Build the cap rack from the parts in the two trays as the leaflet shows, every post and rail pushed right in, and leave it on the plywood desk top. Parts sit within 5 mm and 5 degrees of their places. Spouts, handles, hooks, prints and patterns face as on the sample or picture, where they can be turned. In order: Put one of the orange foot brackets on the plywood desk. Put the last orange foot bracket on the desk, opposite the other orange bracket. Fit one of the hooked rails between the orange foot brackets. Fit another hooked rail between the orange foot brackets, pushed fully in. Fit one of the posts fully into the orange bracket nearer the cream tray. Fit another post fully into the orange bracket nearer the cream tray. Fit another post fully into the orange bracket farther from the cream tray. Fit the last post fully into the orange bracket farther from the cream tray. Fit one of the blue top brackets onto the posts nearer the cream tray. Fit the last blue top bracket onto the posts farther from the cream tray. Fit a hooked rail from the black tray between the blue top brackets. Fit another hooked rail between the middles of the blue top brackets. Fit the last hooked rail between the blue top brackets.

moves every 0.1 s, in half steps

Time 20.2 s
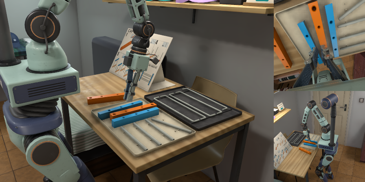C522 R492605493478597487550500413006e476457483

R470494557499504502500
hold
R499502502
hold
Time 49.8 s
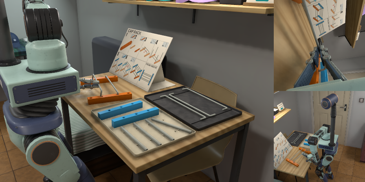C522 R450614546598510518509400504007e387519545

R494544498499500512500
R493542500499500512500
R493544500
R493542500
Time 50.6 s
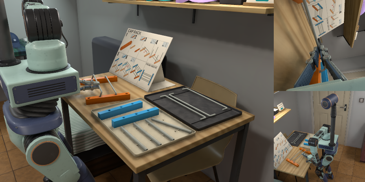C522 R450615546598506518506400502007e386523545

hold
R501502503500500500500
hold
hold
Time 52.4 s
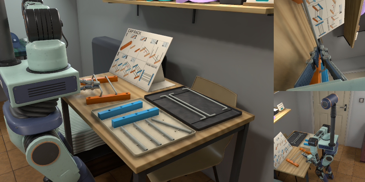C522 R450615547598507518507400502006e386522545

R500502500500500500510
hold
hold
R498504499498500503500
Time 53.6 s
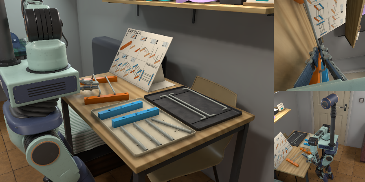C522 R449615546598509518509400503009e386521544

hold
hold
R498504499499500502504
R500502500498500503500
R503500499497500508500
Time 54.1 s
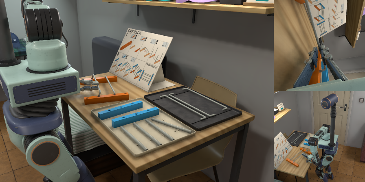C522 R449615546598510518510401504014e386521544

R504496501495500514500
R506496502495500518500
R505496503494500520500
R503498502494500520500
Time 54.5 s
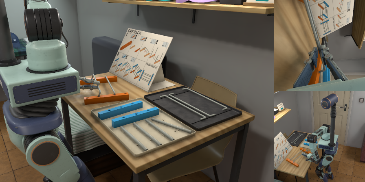C522 R450615546596523518522403508014e390511545

R503498499494500520500
R503498499495500518500
R502498501496500517500
hold
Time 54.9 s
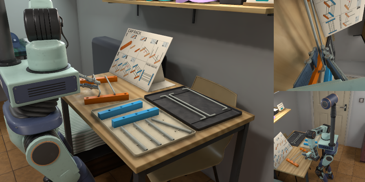C522 R450614546592536517535407512014e396501544

hold
hold
R500500500500502500486
hold
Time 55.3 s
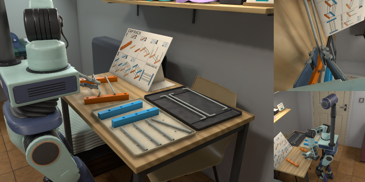C522 R450614546591538516536407512010e397501544

R500500500500500500500
hold
hold
hold
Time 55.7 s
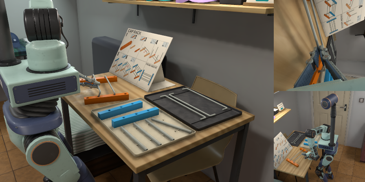C522 R450614546591538516536407512006e397501544

R498500499501500496500
R496502499502498490500
R496502499503498485500
R497502498504500483500
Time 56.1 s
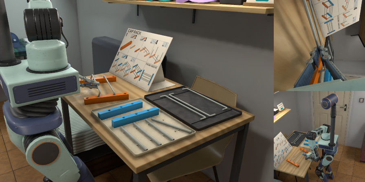C522 R449614546594530517528405509006e393505545

R497502498505500482500
R494502498505500482500
R494504498505500482500
R496504499504500483500
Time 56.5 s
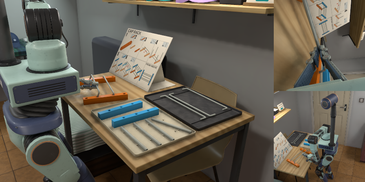C522 R449615546597515518514401505006e387515544

R497506498502500490500
R498506499501498496500
R498508499
hold
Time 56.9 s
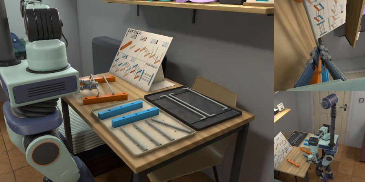C522 R448615546598510518509400503006e385520544

hold
R500500500500500500500
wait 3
R500500500500500500520
hold
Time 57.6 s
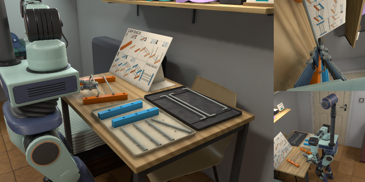C522 R448615546598510518509400503010e385521544

hold
hold
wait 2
R497500501
R490500498499500502500
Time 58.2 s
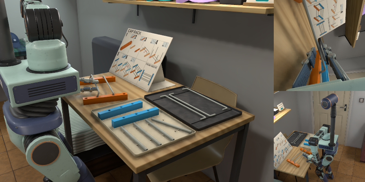C522 R448615546598510518509400503026e385521544

R479496495
R464482492499500502500
R457462495498500506500
R464438499494500520500
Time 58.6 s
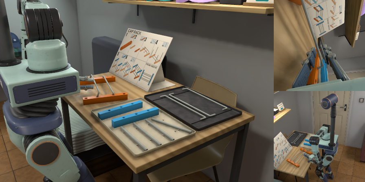C522 R441611545597512519512401504026e383515542

R481424504490500535500e566350485
R498420510488502545500e609324473
R512420518486502551500
R519426525484500555500
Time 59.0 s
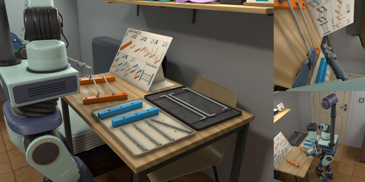C522 R439594547588544516542410513026e402479535

R524432529485500557500
R533446530485500557500
R536462530485500557500
R534480528487498557500
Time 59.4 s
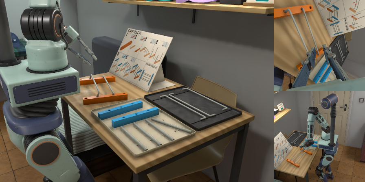C522 R445582553561579508576439522026e428452510

R535496527488496555500
R534518521490496554500
R530536521490496554500
R526556515487496557500
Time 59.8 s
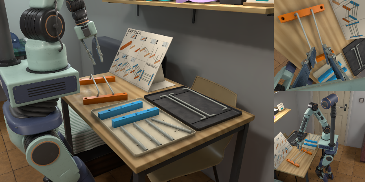C522 R452585558524597502593476527026e444449501

R522570510488496560500e646564521
R517570507491496555500e649578513
R512564501494496547500
R504540498496498527500
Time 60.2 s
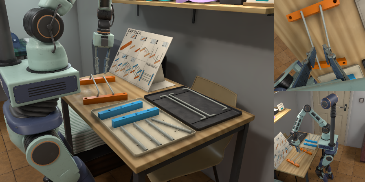C522 R456599560485599494594516529026e473465505

hold
hold
R498500499500500500500
hold
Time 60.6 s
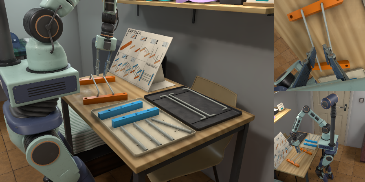C522 R455601560481598494593520529026e477468505

R500502500
R500512500
R500526500
R498534499
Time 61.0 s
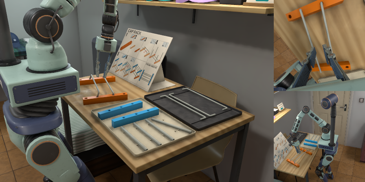C522 R456604560480598494593521529026e477469507

R497536498
R497532498
R497528498
R496522499
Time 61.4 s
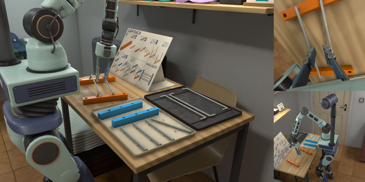C522 R455611560480598493593521529026e478473510

R497518498
R498510499
hold
hold
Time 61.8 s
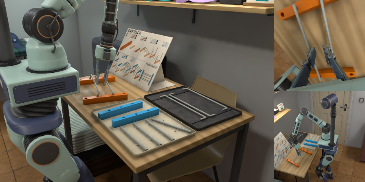C522 R454613559480598494593521529026e479474511

R500500500500498500521
hold
hold
hold
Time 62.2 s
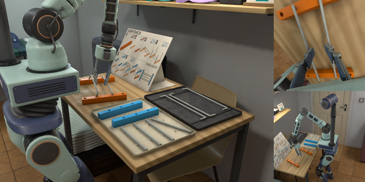C522 R454613559480598493593521530045e479475512

hold
hold
hold
hold
R500498500500502500485
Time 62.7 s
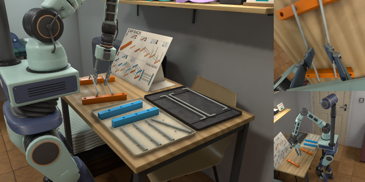C522 R454613559480598493593521530045e479475512

R500496500
R503484502
R505472503
R506466502
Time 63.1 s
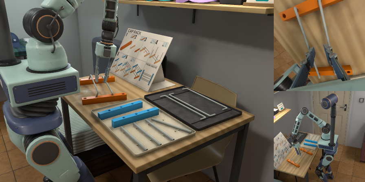C522 R455609560480598494593521529032e478473510

R507468500
R504480501
hold
hold
R500500500
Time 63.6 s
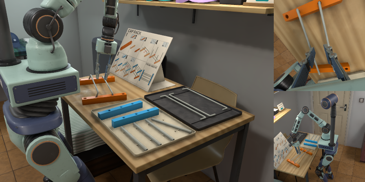C522 R456606560480598494593521529032e478470507

R496500502501500498540
R477502518504500491540
R455506537506498480540
R432508553509498470540e403482562
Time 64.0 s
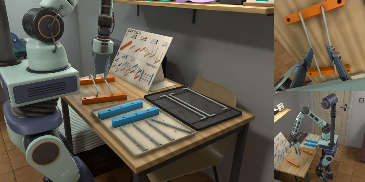C522 R451606564487599496594513530052e471468512

R422508560511500466540
R418508565511502466532
R413508569512500465500
R422506560511500466500
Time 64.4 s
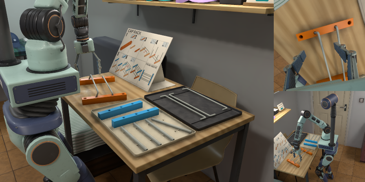C522 R434609577513599503594487530098e443467527

R433504551511500471500
R457504534508500481500
R481504514504500491500
R499500502
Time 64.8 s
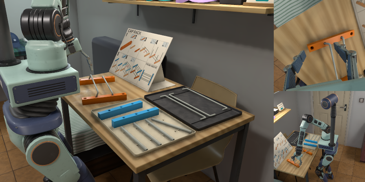C522 R424609585528596508591471529098e426470532

hold
R500500500
R503508499
R507520500
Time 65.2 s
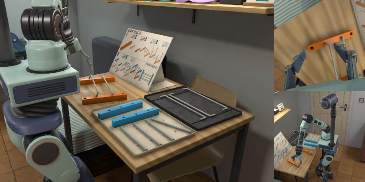C522 R424610584528596509591471529098e426471532

R509526501
R509526501501498498500
R509524501
R506520502
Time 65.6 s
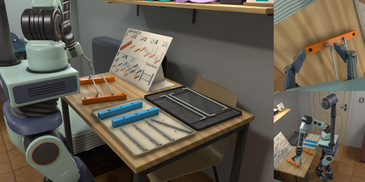C522 R426616585528596509591470529098e425474535

R503510502
hold
hold
R500500500500500500478
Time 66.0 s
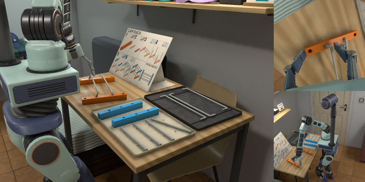C522 R427617585528596509591470529098e425475535

hold
hold
hold
hold
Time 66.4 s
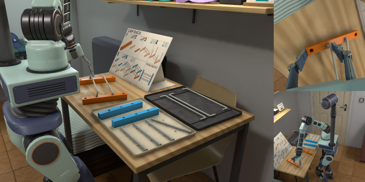C522 R427617585528596509591471529084e425475535

hold
hold
hold
hold
hold
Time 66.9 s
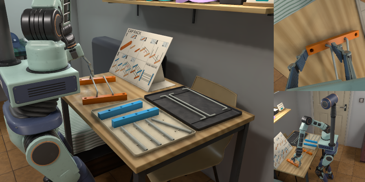C522 R427617585528596509591471529083e425475535

hold
R500502500500500500504
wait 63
R500502500500500500490
hold
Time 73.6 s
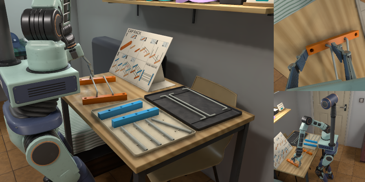C522 R427617585528596509591470529081e425475535

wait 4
R500504500
hold
R498504499
hold
hold
R500500500
hold
hold
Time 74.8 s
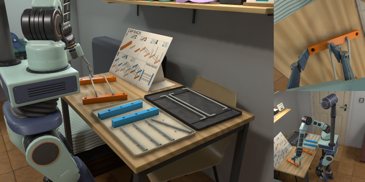C522 R426617585528596509591471529074e425475535

hold
R500500500500500500521
hold
R499502502
hold
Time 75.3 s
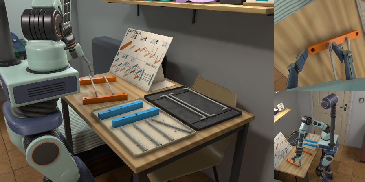C522 R426617585528596509591471529092e425475535

hold
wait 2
R500498500
hold
hold
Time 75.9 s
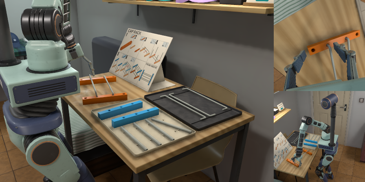C522 R426617585528596509591471529096e425475535

hold
R495484497
R491468496
R488460496
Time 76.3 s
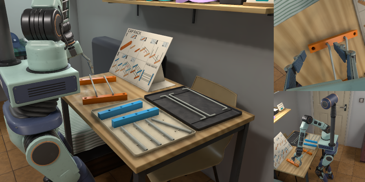C522 R425612584528596509591470529096e425472534

R488466496
R494480498
R498494499
hold
hold
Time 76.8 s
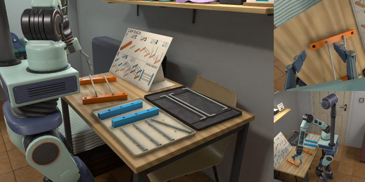C522 R424609584528596509591471529096e425469531

hold
R511496484498500503460
R526492467496500509460
R539488451495500514460
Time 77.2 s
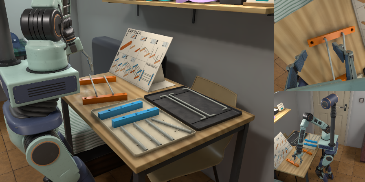C522 R427608579524597508592475530083e428467529

R545488441495502518460
R548492438494502520460
R550496435494500520460
R549500437492500519460
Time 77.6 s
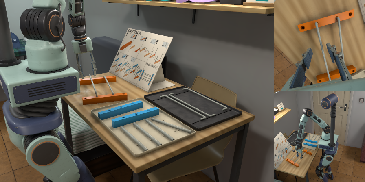C522 R438606566510599504595490530047e443461520

R545502441493500517460
R536504452494500515460
R528504463495500511500
R514504480495500507500
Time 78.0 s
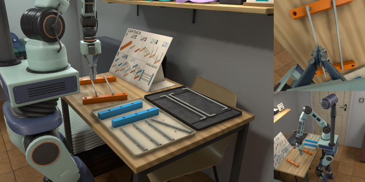C522 R445606557500600500595500530000e455460513

R505502493
hold
hold
R497508498500502500500
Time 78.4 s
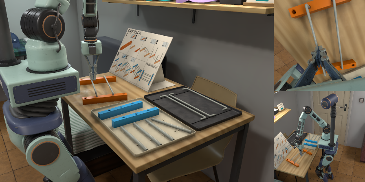C522 R445606556499600499595501530000e457461513

R492516497500504500500
R492518497501504498500
R497516498
R501514498
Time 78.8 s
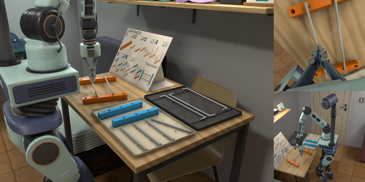C522 R444610556500600500596500528000e455462515

R503518499
R503514502
R505518503
R502520504
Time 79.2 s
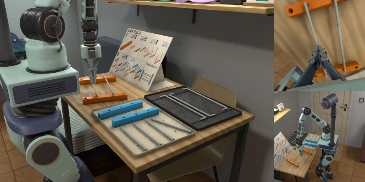C522 R445611556500600500596500528000e456463517

R499518502
hold
R500504500
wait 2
R500510500
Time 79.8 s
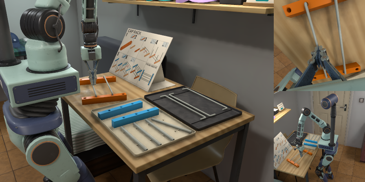C522 R444613556500600500596500528000e456464518

R498516499
R497522498
R496528499499500502500
R496530499
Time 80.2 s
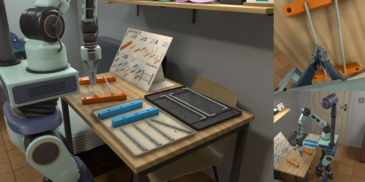C522 R444613556500600500596500528000e455464519

hold
hold
R498514499
R498498499500500500500
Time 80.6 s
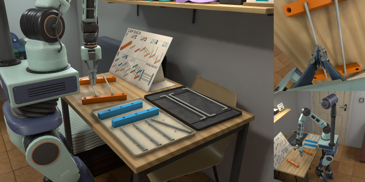C522 R444613556499600499596501528000e456465518

R500476500
R500456500
R501466498
hold
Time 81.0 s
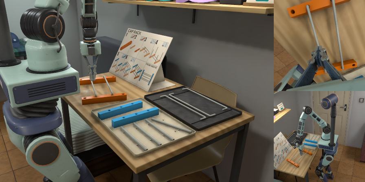C522 R444607556500600500596500528000e455461513

hold
hold
R526496487500496500524
R552492470498490499500
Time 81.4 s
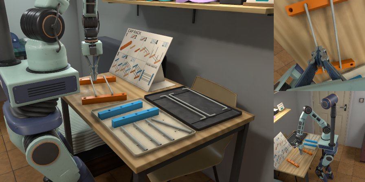C522 R448606554500600500595500530000e457460512

R571488457499486497500e538490456
R583488451498484496500e540488450
R590488441495482494500
R593490436493482493500
